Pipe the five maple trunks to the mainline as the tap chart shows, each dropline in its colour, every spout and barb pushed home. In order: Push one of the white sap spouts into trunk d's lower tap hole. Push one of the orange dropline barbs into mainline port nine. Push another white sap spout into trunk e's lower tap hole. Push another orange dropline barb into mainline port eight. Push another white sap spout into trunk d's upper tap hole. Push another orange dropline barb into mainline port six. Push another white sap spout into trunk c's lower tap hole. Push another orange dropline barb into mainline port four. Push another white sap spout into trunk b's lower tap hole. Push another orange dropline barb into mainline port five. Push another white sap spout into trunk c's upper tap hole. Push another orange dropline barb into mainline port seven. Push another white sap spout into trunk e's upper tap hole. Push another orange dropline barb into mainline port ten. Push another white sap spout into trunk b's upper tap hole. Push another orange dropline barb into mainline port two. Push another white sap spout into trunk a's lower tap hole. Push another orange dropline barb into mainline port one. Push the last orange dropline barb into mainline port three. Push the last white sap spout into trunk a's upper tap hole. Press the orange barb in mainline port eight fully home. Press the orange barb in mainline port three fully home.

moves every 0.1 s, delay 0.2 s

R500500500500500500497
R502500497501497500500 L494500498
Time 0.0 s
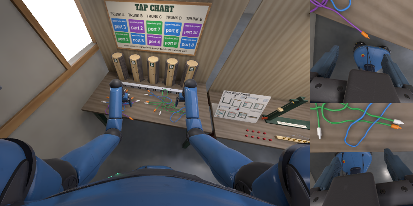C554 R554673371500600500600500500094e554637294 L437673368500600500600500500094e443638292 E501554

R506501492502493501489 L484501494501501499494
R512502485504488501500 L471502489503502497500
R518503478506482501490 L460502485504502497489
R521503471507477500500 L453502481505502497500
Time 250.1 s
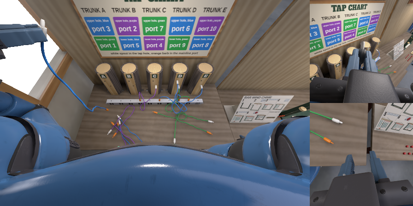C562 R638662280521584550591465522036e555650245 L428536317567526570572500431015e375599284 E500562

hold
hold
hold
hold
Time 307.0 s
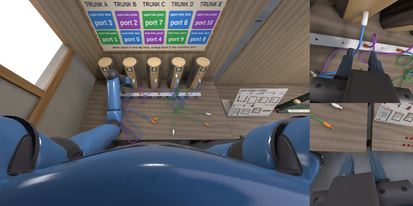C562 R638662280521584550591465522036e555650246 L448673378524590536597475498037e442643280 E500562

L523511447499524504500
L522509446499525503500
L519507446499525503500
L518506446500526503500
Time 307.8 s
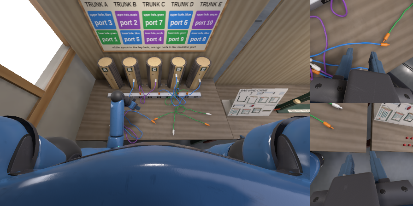C562 R638662280521584550591465522036e555650246 L466680332532593516575485435037e446650247 E500562

L514510477501528499500
L513511484501527498500
L514513492501527497500
L515515500502527497500
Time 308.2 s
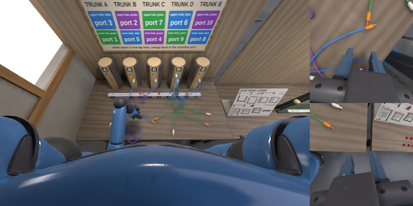C562 R638662280521584550591465522036e555650246 L472683318535593504541488410037e446650239 E500562

L516516507502527496500
L517517511502527494500
L517517513503527494500
L518516512503526493500
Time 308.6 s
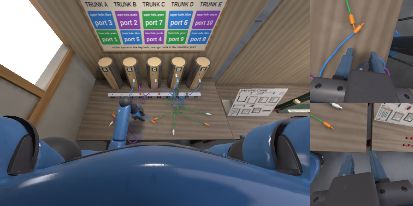C562 R638662280521584550591464522036e555650246 L479690317539592490501489401037e447650245 E500562

L518516508503524493500
L517517501503520493500
L514515496502514495500
L509512493502508497500
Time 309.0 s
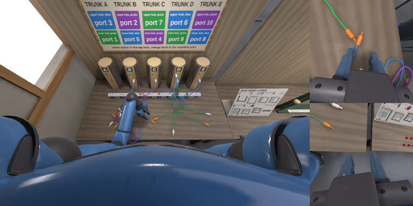C562 R638662280521584550591465522036e555650245 L486696322541589479465494406037e449649256 E500562

L505507493
hold
L500500500500500500500
hold
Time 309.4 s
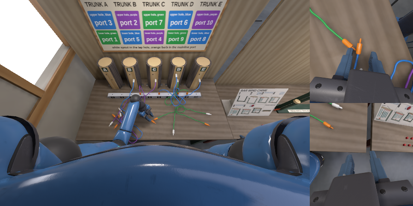C562 R638662280521584550591465522036e555650245 L491703320542587474448500415037e449649257 E500562

L500500500500500500486
L506501499
L516502497500500500470
L525504496
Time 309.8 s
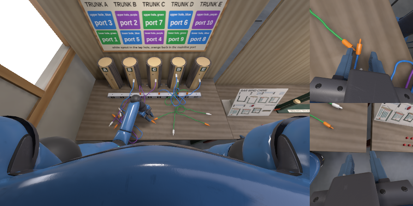C562 R638662280521584550591465522036e555650245 L491703320542587474448500415037e449649257 E500562

L532507495500500500485
L527514496
L514522498
L505524499500500499500
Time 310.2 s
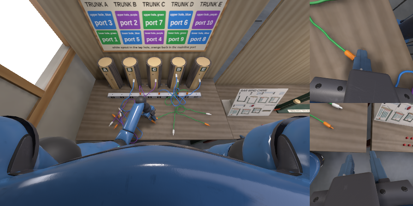C562 R638662280521584550591464522036e555650246 L502705319542587474448500415000e451649258 E500562

L501521500
L499517499
L498512499
L496507495
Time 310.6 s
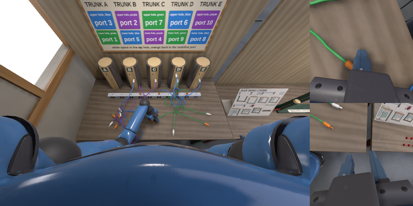C562 R638662280521584550591465522036e555650245 L506715318543586473447500415000e453649260 E500562

L494502491
L492500488
L492499487
L493496488
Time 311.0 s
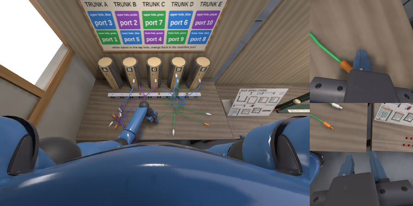C562 R638662280521584550591465522036e555650245 L504719316543586474447500415000e452649258 E500562

L495490492500500500510
L494483497500500500509
L491477502500500500527
L484476506
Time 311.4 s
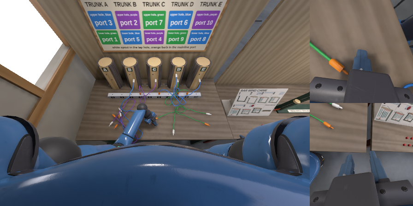C562 R638662280521584550591464522036e555650246 L501716311543587474447500415000e450650252 E500562

L478479509499500500536
L477485508
L482489506
L490493504
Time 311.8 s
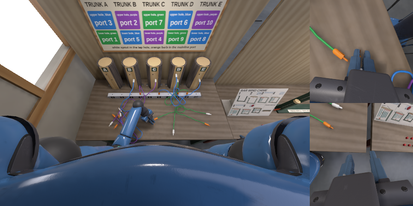C562 R638662280521584550591465522036e555650245 L494707313543586474448500415017e448650251 E500562

L496497502
hold
hold
L501501500500501500496
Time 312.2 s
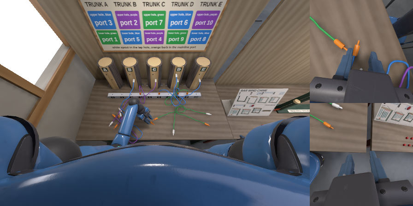C562 R638662280521584550591464522036e555650245 L489703315543586474448500415036e448650252 E500562

L503508500501504501500
L504515501501506502492
L505520502501508502500
L505522502501508501500
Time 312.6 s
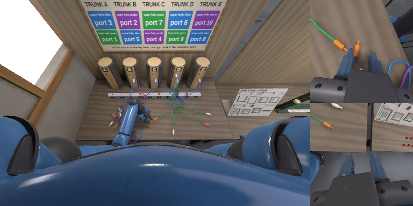C562 R638662280521584550591464522036e555650246 L490705315542587473445500416032e448650253 E500562

L503520501501505500500
L501517501
L500513500
L500510500500500501472
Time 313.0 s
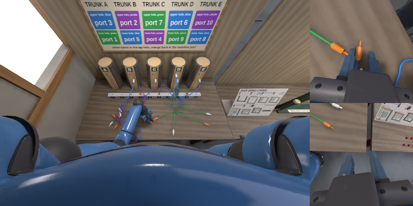C562 R638662280521584550591465522036e555650245 L491714315537588470437500422028e450649257 E500562

L501505501
L502501502
L502500502
hold
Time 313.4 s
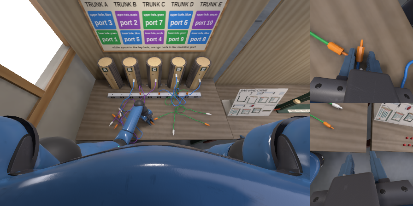C562 R638662280521584550591464522036e555650246 L492719316537588470437499423028e451649258 E500562

hold
hold
hold
hold
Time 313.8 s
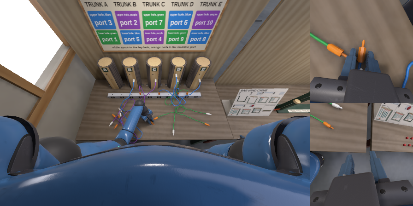C562 R638662280521584550591465522036e555650245 L492719316536588470437499423017e451649259 E500562

hold
L500490500
L499480500501500500500
L499473500503501500500
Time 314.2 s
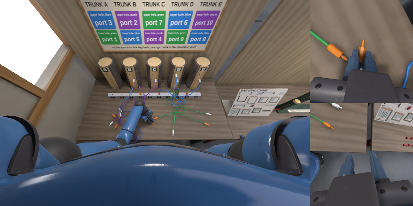C562 R638662280521584550591465522036e555650245 L492719316536588470437500423015e451649259 E500562

L499468501505502501500
L500465507512504503500
L499466514519506505500
L499475522523507507500
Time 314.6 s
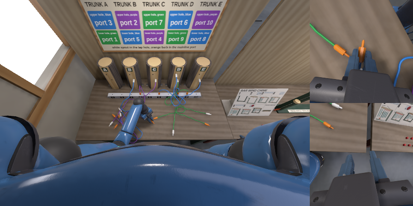C562 R638662280521584550591465522036e555650245 L492707317535590474436503423015e450650255 E500562

L499486527524508509500
L500492529525509510500
L500493530526509511500
L499494530525508511500
